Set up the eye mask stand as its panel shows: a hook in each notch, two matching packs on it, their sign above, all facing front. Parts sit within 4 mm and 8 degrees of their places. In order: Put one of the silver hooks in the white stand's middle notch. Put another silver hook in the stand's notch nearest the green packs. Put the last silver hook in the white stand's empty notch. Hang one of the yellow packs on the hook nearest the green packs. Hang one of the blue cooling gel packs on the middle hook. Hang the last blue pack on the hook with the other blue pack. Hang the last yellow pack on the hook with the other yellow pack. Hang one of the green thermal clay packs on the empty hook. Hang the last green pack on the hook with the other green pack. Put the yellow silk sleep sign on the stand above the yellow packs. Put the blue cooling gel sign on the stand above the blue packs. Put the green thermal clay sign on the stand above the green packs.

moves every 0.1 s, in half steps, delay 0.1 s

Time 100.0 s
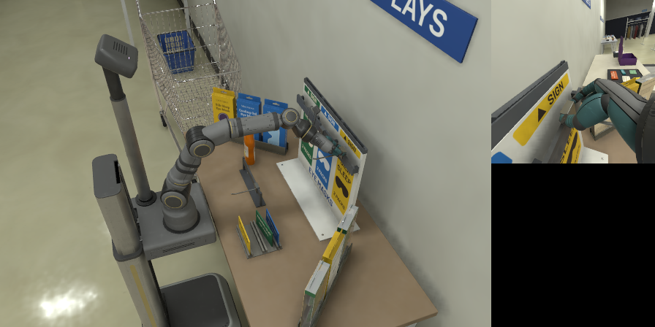C543 R572741521577559524529501404012t515522604i513557605m505538553e451724517

Rt499513497i502486496
Rt499514496i502485495
hold
hold
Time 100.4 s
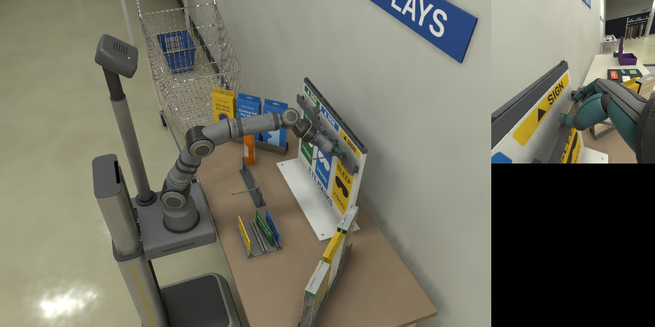C543 R572741521577559524529501404012t515522604i513557605m505538553e451724517

Rt499507498i501492498
Rt500499500i500500501
Ri500501500
R502500501t500498500i500502500
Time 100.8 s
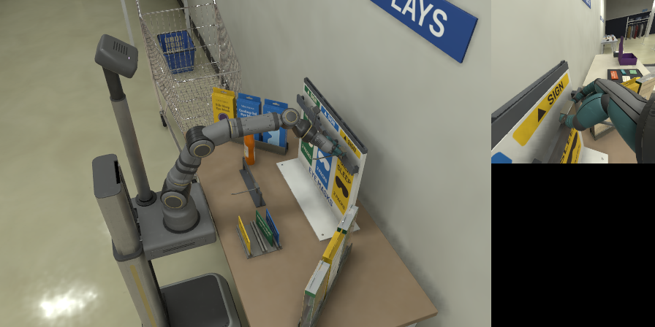C543 R572741521577559524529501404013t515522604i513558605m505538553e451724517

Rt499498500i500502500
Rt499496500i500503500
Rt499490500i500509500m500499504
Rt498489500i500511500m500500505
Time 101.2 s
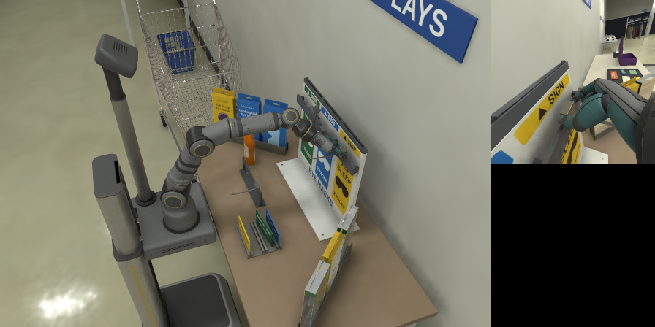C543 R572741522577559524529500404017t515519604i513560605m505538553e451724517

Rt497489500i499512500m500500505
Ri499512500m500500505
Rt497495500i499511500m500500505
Rt497498500i498511500m500499504
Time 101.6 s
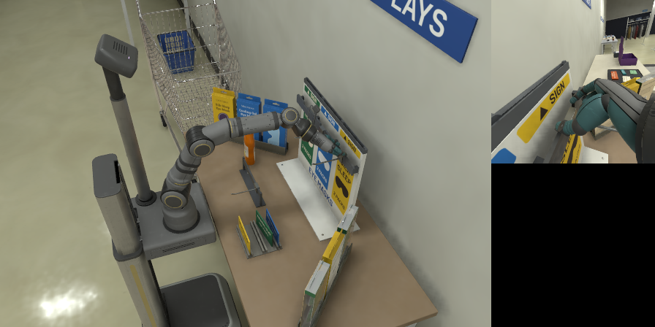C543 R572740522577559524529500404030t514508604i514564605m505537559e451724517

Ri498509500
R502504496t498505500i499498500m500500501
Rt499512500i500488500m500500499
Rt500519498i501481498m500500497
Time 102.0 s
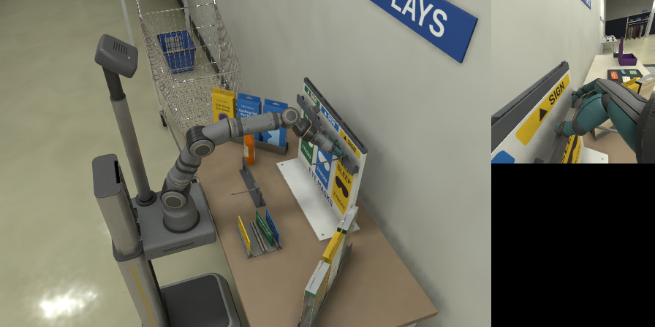C543 R572740522577559524529500404034t514508604i513572605m505536562e451724517

R501504498500500500500t500518498i501481498
R502504501t499512498m500500497
Rt498492501i499508501m500500503
Rt499486502i499513502
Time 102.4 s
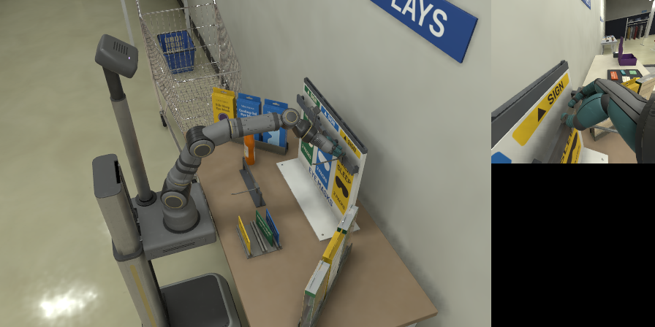C543 R572741521577559523529500404006t514526603i514553603m505536559e451724517

hold
Rt498488501i499509501
Rt498491500i499508501
Rt497493499i498508500
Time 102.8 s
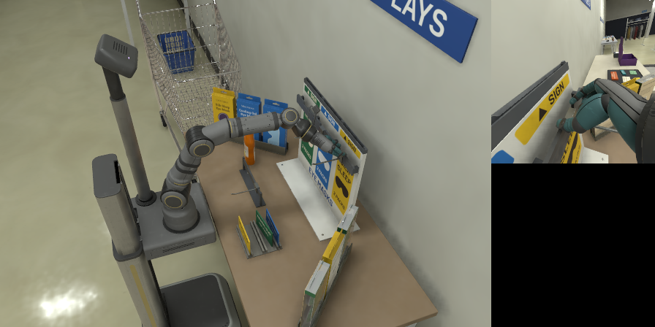C543 R572740522577559524529500404024t514512605i514562605m505536563e451724517

Ri498509500
Rt497497499i498510500
R502502494t497500500
R499496493t497501500
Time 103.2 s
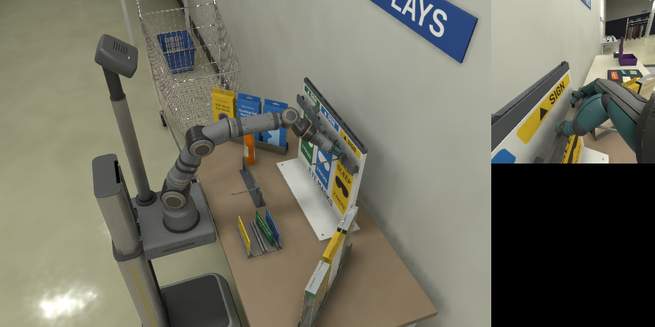C543 R572740522577559524529500404030t513508604i513563605m505536563e451724517

R493488491t497502500i498510500
R475482487t498503500i499508499
R459478484t501505500i501494500m500500499
R454480485t502511499i502484499m500500498
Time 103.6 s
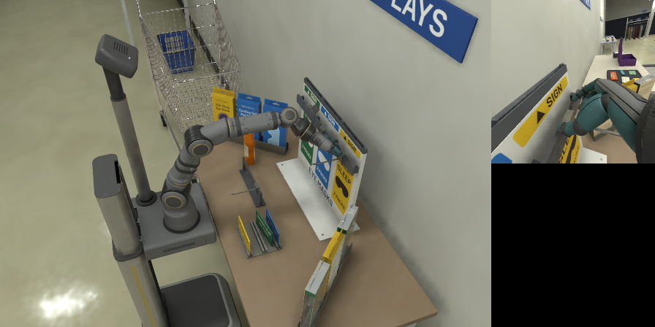C543 R570739521577559524529500404033t511510604i511573605m505536563e450724517

R463486486t502502500i501497500m499500500
R477492492t501502500i501498500m500500501
Rt500496501i500504501m500500501
Ri500501500
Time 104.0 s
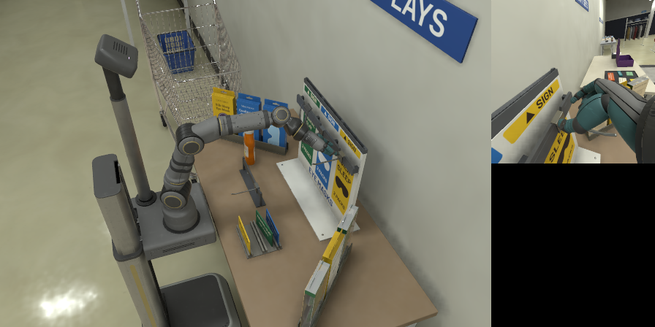C543 R564736519577559524529500404024t513514604i513566605m505536562e443721517

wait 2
Rt500499500i499502500
Rt500495500i499507501
Rt500487501i500514501
Rt501484500i501519499
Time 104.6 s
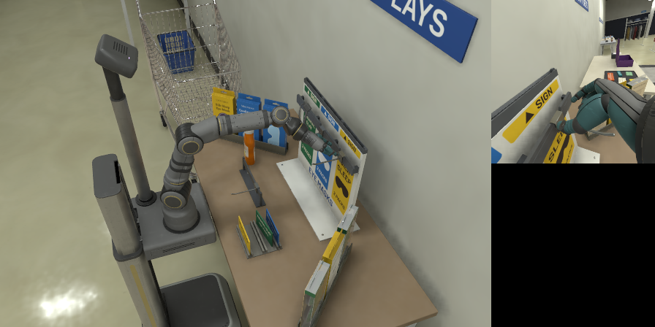C543 R564736519577559524529500404031t512510605i512570606m505536562e442721517

Rt501484499
Rt500488498i500510498
hold
hold
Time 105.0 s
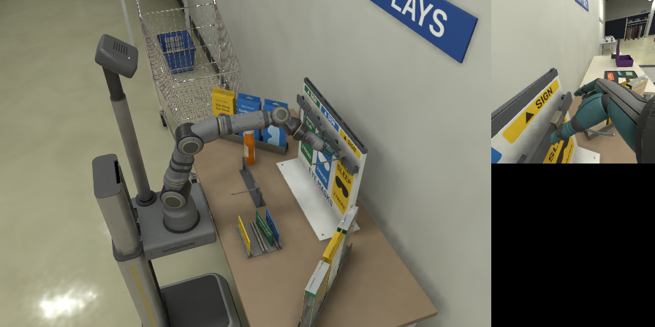C543 R564736519577559524529500404058t513492604i513588604m505536562e442721517

hold
hold
R492498503498502504500t500508501i500496501
R479498508497504507500t500512497i500490497
R453494517491508516500t500515491i500488492
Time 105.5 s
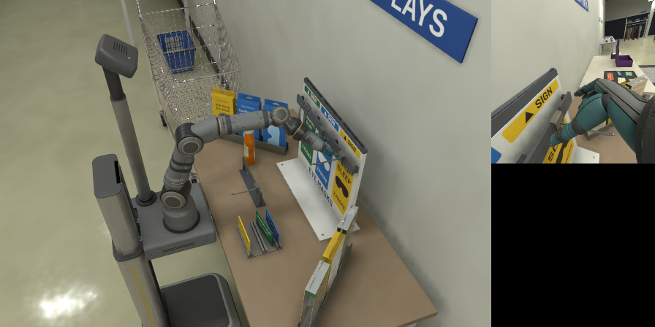C543 R563736519577560523529500404055t513493604i513585605m505536562e442721517

R430492526488514523500t500513488i500490490
R409488535482518531500t500510489i500491488
R397488542480520537500t500502498i500497498
R389494546481520540500t500504499i500497500m500500499
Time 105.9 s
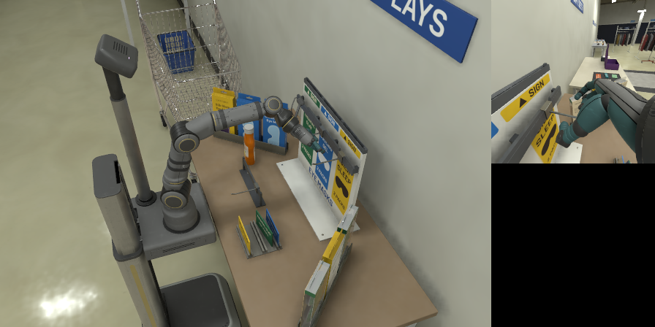C543 R552735523570570513522496402031t513509593i513570594m505536562e439720518

R387504549483518540500t500502498i500499497m500501500
R392524549483516539500t500502497m500500501
R402546551486512537500t500502497i500499496m500500501
R417570551488508532500t500501499i500502500
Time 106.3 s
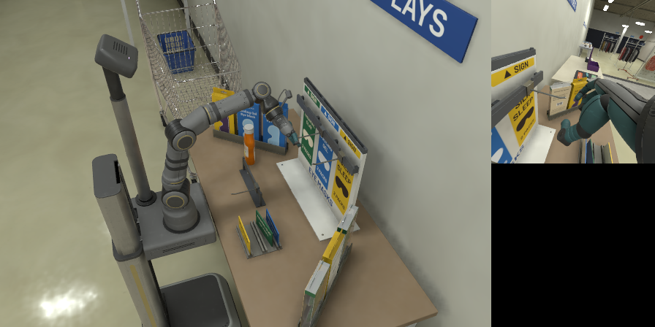C543 R533737530554584499514490401028t513511591i513568592m505537563e435719520

R431588549493504525500t500506499i500497499m500500498
R443602545496500520500t500501500i500498500m500500499
R453610543499498517500t500502500i500496499
R458614543499496517500t500498500i500499500m500500501
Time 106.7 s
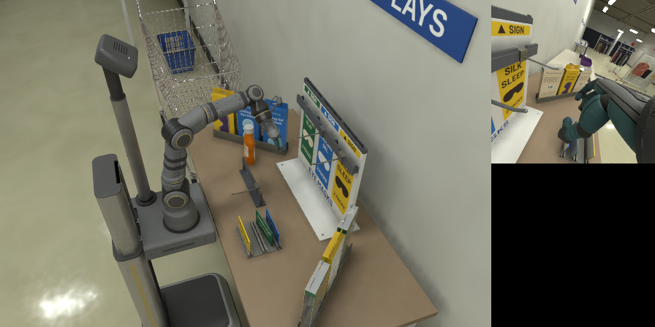C543 R522751538542590494513488402024t513515590i513566591m505537562e432719521

R460614542500496515500
R458614541500496515500
R458614541500496515500
R458612541500496515500
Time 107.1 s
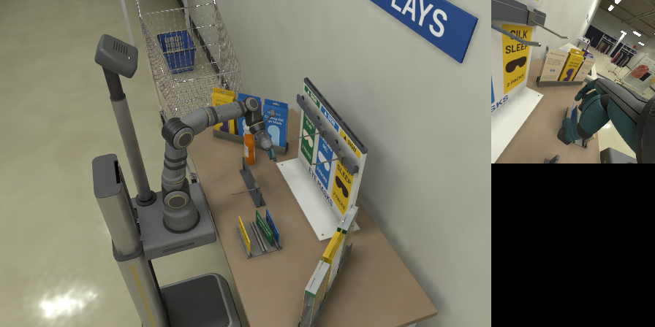C543 R515770545535594495516488402025t513513590i513565591m505537563e433719522

R461610540501496513500
R462608533502494512500
R462604527504494511500
R463598521507490509500
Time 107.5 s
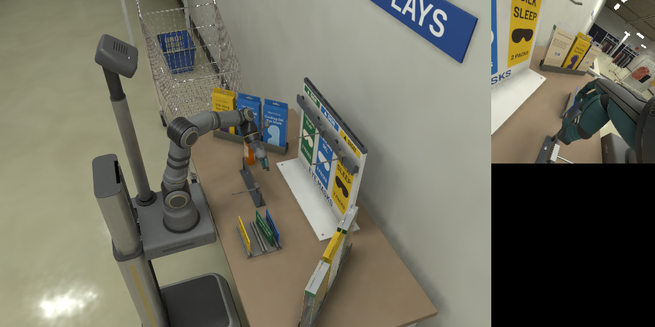C543 R508788552528596495520490403025t513513590i513565591m505537563e437720524

R463594515509490508500
R466588509510488507500
R468580504513488506500
R474564500512490503500
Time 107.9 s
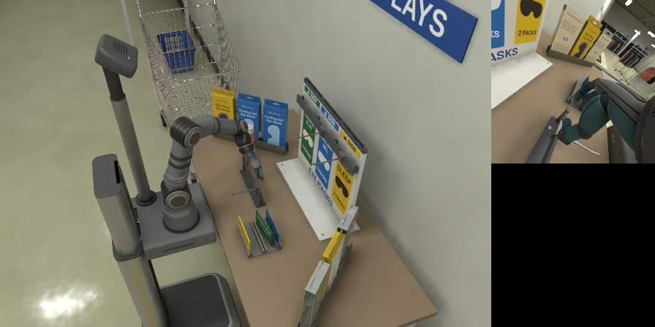C543 R502804555524597501526495403025t513513590i513565591m505537563e439720526

R482546497510492502500
R491526496
hold
hold
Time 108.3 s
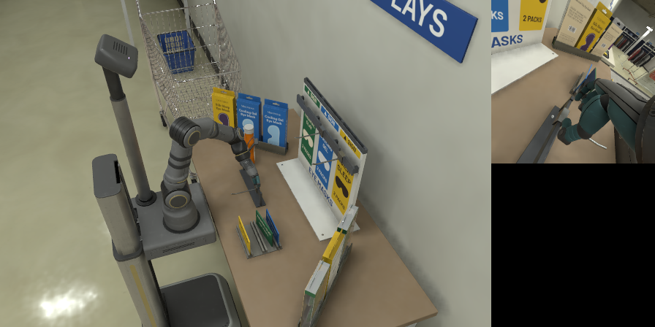C543 R499811555523597507530500405025t513513590i513565591m505537563e438720526

R501500498
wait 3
R500508500
R498518499
R498528499500498500500
R500534500
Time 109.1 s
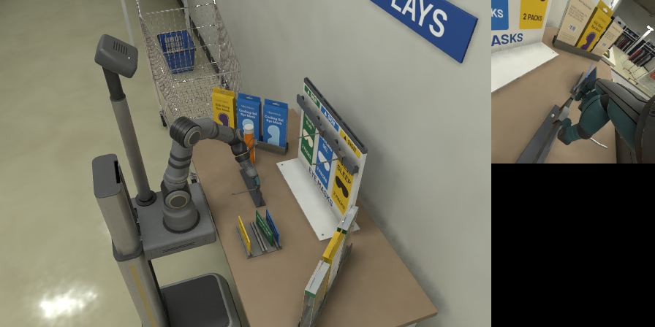C543 R498812555523597507530500405025t513513590i513565591m505537563e439720526

R502530501
R504522500t500501500i500498500
R503514499t501504500i501495500
R503508499
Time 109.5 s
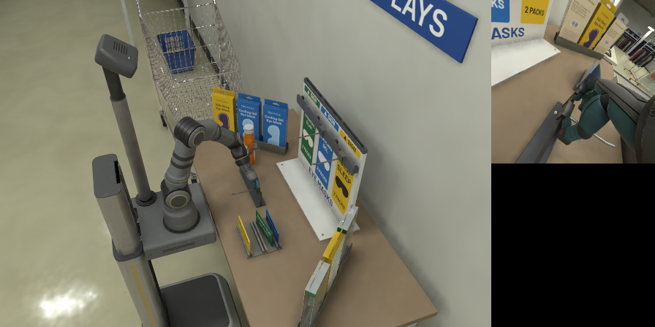C543 R498817555523597507531500405025t513513590i513565591m505537563e442722527

Ri501495500
Ri500496501
Rt500502501i500496501
Rt500502501i500496501
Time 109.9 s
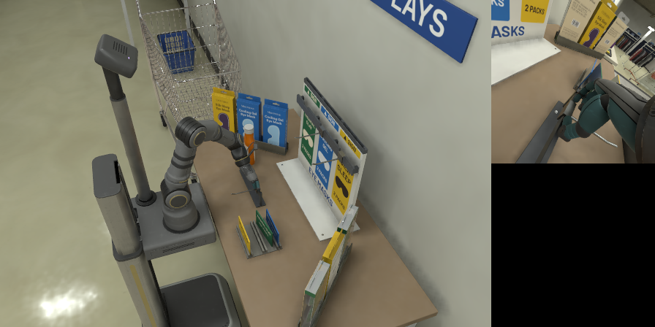C543 R498818555523597507531500405019t514517590i514560591m505537563e443722527

Rt500504500i500495500
Rt500501500i500499500
Rt500503499i500497499m500500498
Rm500500497
Rt501504499i501495499
Rm500500497
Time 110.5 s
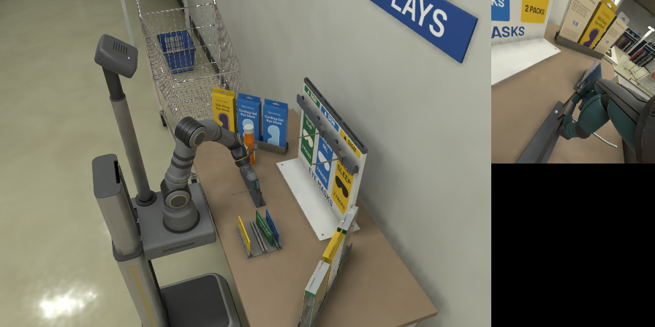C543 R498818555523597507531500405016t514519590i514558591m505537561e443722527

Ri501494498m500500497
hold
R503498499
R503492499t500504499m500500497
R503484499
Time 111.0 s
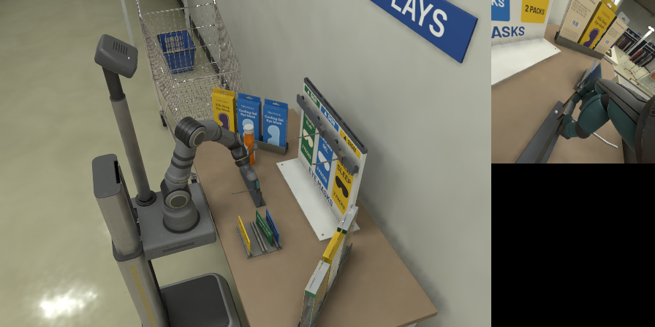C543 R498818555523597508531500405016t514519591i514558592m505537557e443722527

R503478499
R500478500m500500498
hold
hold
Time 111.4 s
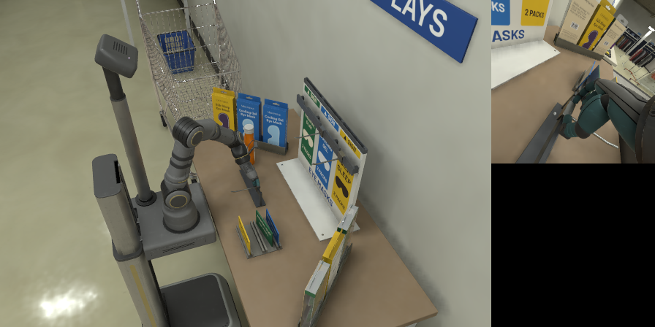C543 R498815555523597508531500405016t514519591i514558592m505537554e441721526

Rm500501499
R503498499
hold
hold
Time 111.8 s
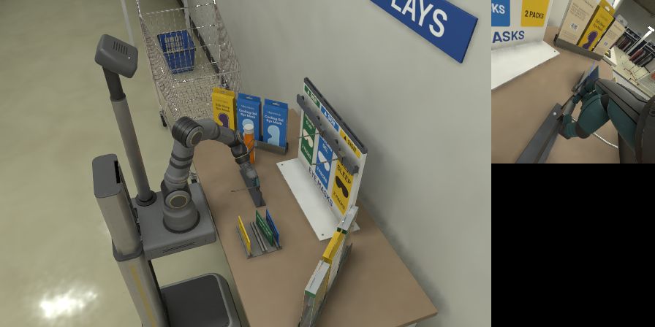C543 R498814555523597508531500405016t514519591i514558592m505538553e440721526

hold
R501490498
R501478498
R501464498
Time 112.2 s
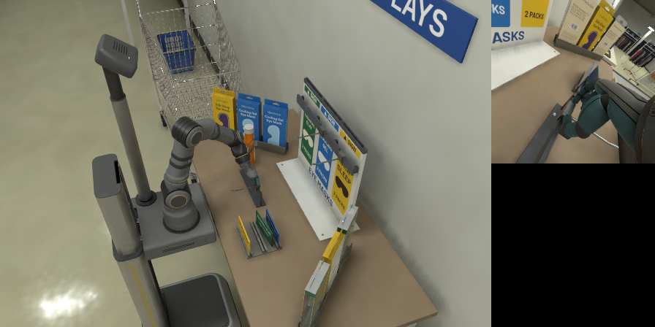C543 R499814555523597507531500405016t514519591i514558592m505538553e440721526

R497458503
R480464515501500498500
R459476530502502496500
R442490543501502494500
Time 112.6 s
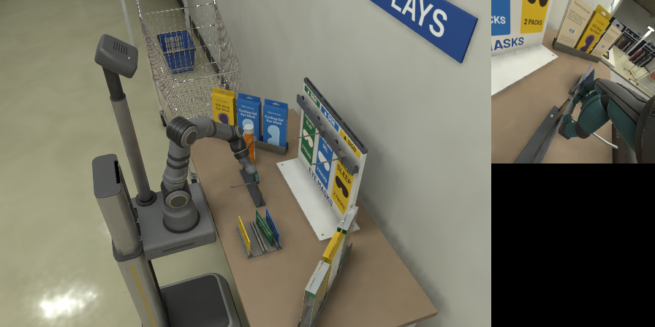C543 R497808556524597508531500405016t514519591i514558592m505538553e436720525

R430500550501502492500
R429510552501502492500
R430518555503502493500
R436526553503502493500
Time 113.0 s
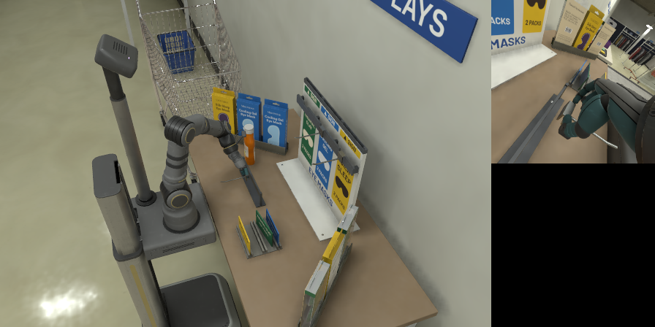C543 R486808564528596508530499404016t514519591i514558592m505538553e434719526

R442536553503502493500e542518534
R453544549
R461554549502500494500
R469560546502500494500
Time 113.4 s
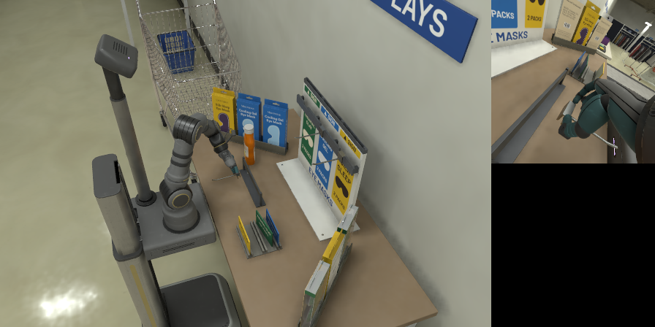C543 R477814573532594509528499404016t514519591i514558592m505538553e439722531

R473562543502500494500
R479560534502502494500
R484556528
R489544515
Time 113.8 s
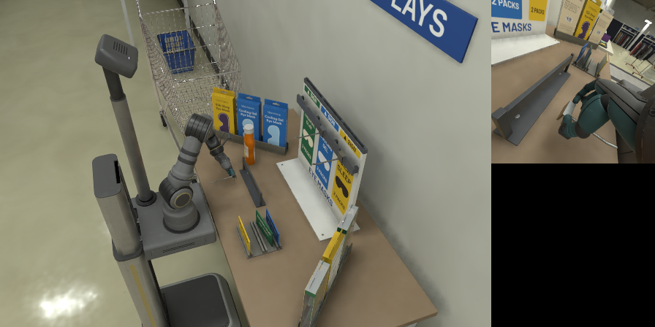C543 R473824580535593509528499404016t514519591i514558592m505538553e448728541

R495532507
hold
R501508498
hold
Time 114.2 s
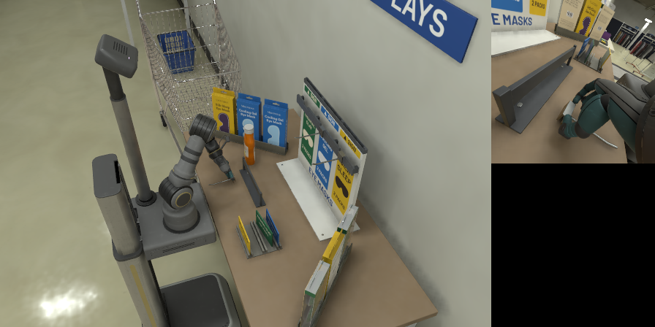C543 R472829581536593510528499404016t514519591i514558592m505538553e451732545

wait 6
R503498499
hold
hold
Rt500502499i501497500
Rt499500500i500499500
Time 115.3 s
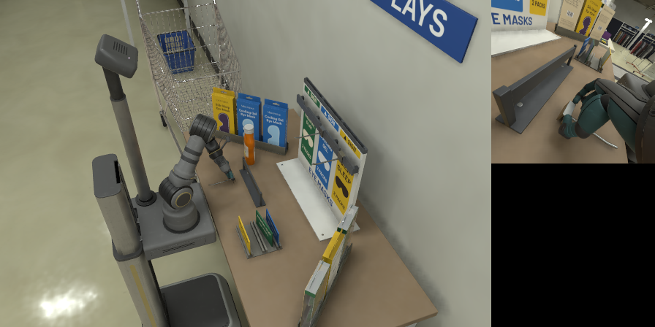C543 R472829581536593510528500404016t514519591i514558592m505538553e451732545

Rt500499500i500501500
R501500498t500498500i500502499
Rt500497500i500503500
Rt499494500i499507500m500499503
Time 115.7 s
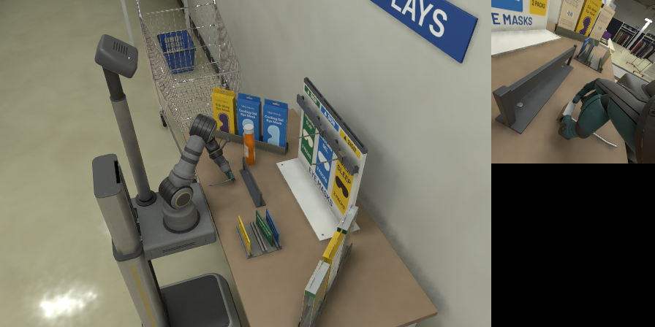C543 R472829581536593510528500404018t514518591i514559592m505538553e451732545

Ri498507500m500500505
Ri499506500m500500505
Rm500500505
Rm500500504
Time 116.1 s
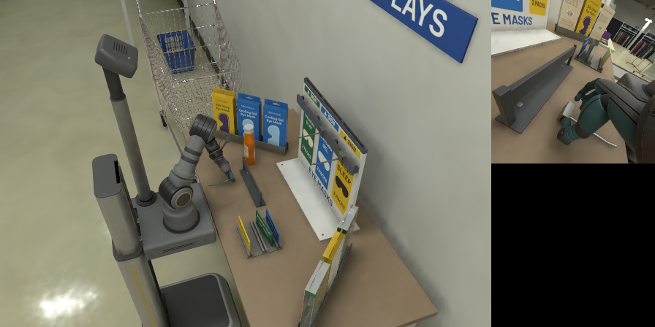C543 R472829581536593510528500404027t513512591i513566592m505537558e451732545

Rm500499504
hold
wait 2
R501496498
R499490497
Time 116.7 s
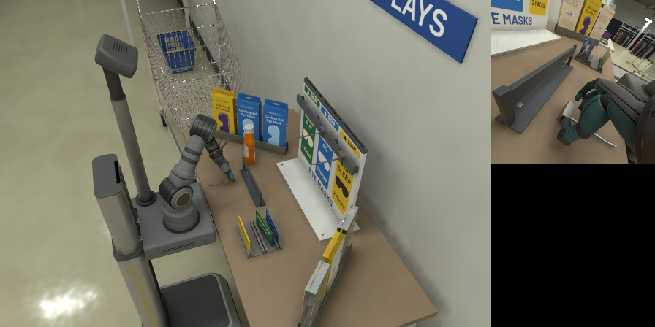C543 R472829581536593510528500404027t513512591i513567592m505536562e451732545

R497482497
R495480496
R497482497
hold
